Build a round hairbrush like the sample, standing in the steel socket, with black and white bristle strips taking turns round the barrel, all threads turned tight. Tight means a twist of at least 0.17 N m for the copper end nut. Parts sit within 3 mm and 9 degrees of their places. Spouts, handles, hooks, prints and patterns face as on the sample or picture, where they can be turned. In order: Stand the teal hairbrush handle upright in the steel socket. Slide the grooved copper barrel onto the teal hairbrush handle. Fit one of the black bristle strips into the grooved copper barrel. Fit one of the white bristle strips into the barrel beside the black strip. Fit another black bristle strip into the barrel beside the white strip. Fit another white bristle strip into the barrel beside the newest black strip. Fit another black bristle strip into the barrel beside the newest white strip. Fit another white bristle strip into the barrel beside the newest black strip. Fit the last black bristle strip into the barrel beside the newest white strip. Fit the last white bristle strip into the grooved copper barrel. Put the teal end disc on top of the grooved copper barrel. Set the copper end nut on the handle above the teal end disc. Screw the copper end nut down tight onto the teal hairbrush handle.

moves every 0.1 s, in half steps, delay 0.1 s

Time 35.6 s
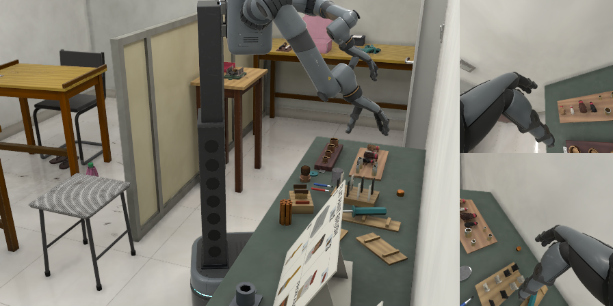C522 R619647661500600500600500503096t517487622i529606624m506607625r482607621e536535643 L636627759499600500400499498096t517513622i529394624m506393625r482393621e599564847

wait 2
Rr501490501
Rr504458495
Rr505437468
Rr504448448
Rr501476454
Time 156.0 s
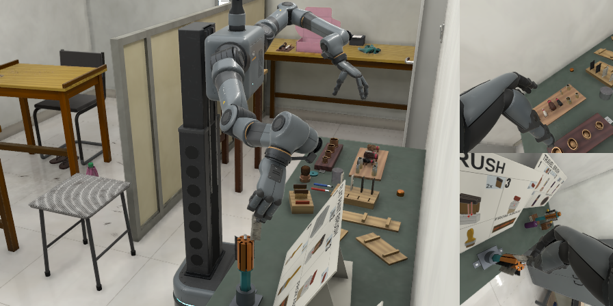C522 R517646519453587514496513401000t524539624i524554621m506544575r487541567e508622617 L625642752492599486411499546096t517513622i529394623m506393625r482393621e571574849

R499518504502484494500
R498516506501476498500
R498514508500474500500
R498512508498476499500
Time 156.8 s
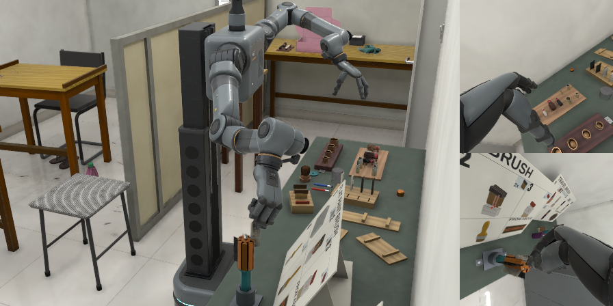C522 R516653521454589499528514405000t524539624i524554621m506544575r487541567e498632622 L625642752492599486411499546096t517513622i529394623m506393625r482393621e571574849

R498510508500478500500
R498514508500476500500
R496514505500478500500
R496510505500480500500
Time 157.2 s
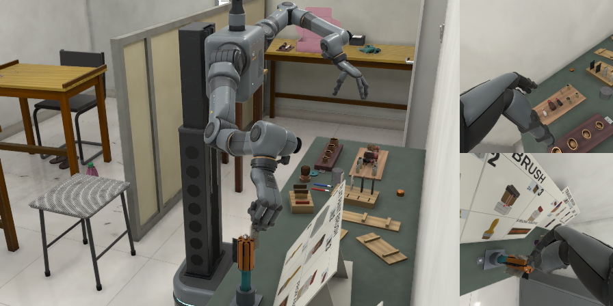C522 R516655522454589491544514411000t524539624i524554621m506544575r487541567e494636625 L625642752492599486411499546096t517513622i529394623m506393625r482393621e571574849

R498512506500478500500
R496512505500476500500
R494512505500476500500
R496512507500476500500
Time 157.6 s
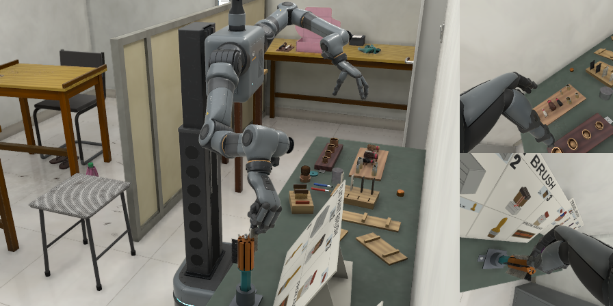C522 R515658523456588483559514420000t524539624i524554621m506544575r487541567e489638627 L625642752492599486411499546096t517513622i529394623m506393625r482393621e571574849

R494514506500476500500
R494516505501476498500
R497520503501482498500
R498518501500488500500
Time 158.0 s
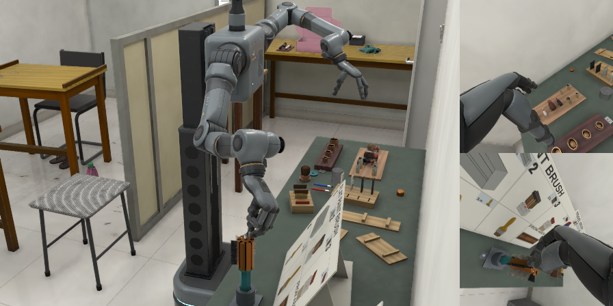C522 R514661524461589476572514432000t524539624i524554621m506544575r487541567e485640629 L625642752492599486411499546096t517513622i529394623m506393625r482393621e571574849

R499512502
hold
hold
hold
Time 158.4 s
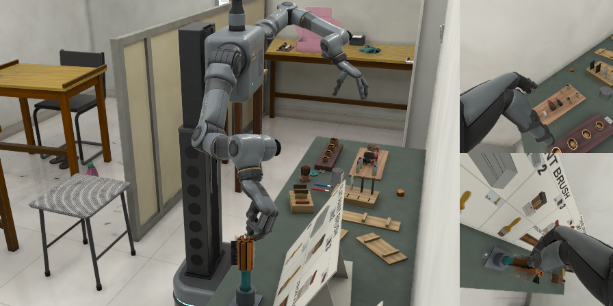C522 R514664524461589475574514435000t524539624i524554621m506544575r487541567e485640630 L625642752492599486411499546096t517513622i529394623m506393625r482393621e571574849

Rt499497500i500502500
hold
Rt499498499i500502500
Rt499498499i500503500
Rt500499500i500505501
